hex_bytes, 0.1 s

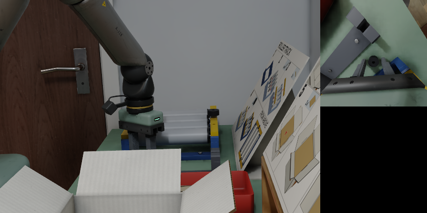R -63 377 1149, 0 100 0, -71 0 70, 46. Camera 400, -1 21 98, 100 6 0

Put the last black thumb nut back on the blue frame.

80380681A80080080095F
